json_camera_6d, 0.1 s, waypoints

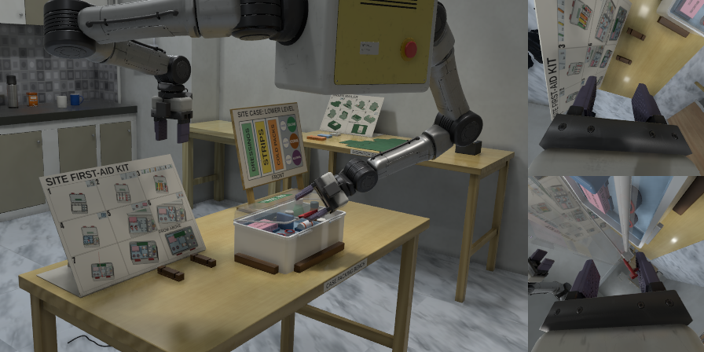R 113 82 1475, -86 49 -14, 51 84 -21, 58. L -240 -103 1439, -4 97 23, 89 13 -43, 57. Base. Camera 588, 3 -97 -23
{"right": {"position": [0.113, 0.082, 1.475], "rotation": [-0.009, 0.253, 0.967, 0.505, 0.836, -0.214], "gripper": 0.058}, "left": {"position": [-0.240, -0.103, 1.439], "rotation": [0.445, -0.190, 0.875, 0.895, 0.134, -0.426], "gripper": 0.057}, "base": [0.000, 0.000, 0.000]}

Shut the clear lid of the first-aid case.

{"right": {"position": [0.119, 0.102, 1.476], "rotation": [-0.007, 0.249, 0.968, 0.499, 0.840, -0.212], "gripper": 0.061}, "left": {"position": [-0.241, -0.102, 1.440], "rotation": [0.445, -0.190, 0.875, 0.895, 0.135, -0.426], "gripper": 0.057}, "base": [0.000, 0.000, -0.001]}
